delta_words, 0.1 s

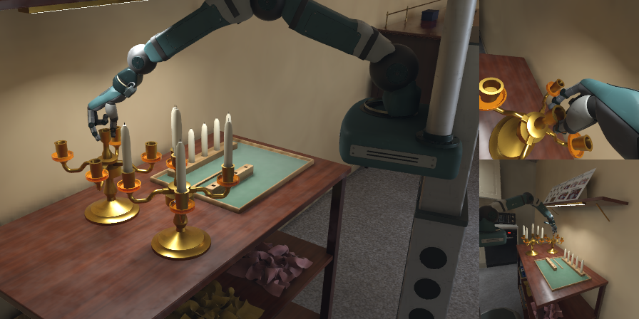R -358 502 1314, 0 100 0, -99 0 14, 5, tips 1 32 125, 30 61 126, 7 44 70. Base. Camera 1503, 1 40 92, 100 -2 0

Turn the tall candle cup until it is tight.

R right 0 tipaway 0 close 5t513508497i491489495m500500499 B500500500
